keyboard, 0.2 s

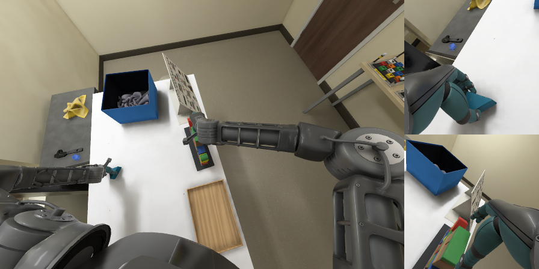R -26 600 266, 1 100 0, -32 0 95, 96, tips 15 -9 124, 24 102 126, 6 102 125, -10 40 65. L -558 865 90, 20 98 -7, 92 -21 -33, 34, tips 15 -23 124, 24 -71 125, 6 -72 125, -10 -40 65. Base. Head 17 69. Camera 903, 0 93 36, 100 0 0

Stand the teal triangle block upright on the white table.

R> x1 L> x17 thumb 2 -14 -9 index -1 9 -4 middle 0 8 -4 ring 0 0 -2
